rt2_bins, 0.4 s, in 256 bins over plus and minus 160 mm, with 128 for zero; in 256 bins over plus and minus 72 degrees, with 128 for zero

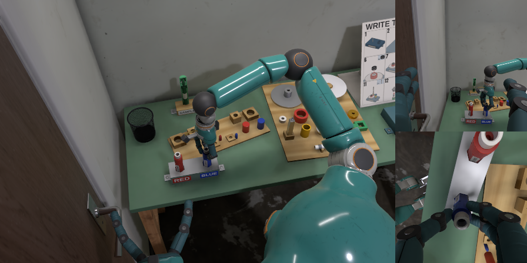R 483 -60 116, 1 2 -100, 93 -36 0, 19, tips 0 -19 145, 12 16 146, -12 17 147. L 317 295 428, 77 -63 11, -63 -78 -3, 126, tips 0 75 145, 12 -74 147, -12 -74 147. Base. Camera 11 456 1068, 45 -46 -77, -76 -65 -6

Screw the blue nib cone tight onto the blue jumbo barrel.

0 129 129 128 127 129 46 246 128 128 128 128 128 128 128 128 128 128 128 128 128 128 128 0 128 128 128 128 128 128 128 128 128 128 128 128
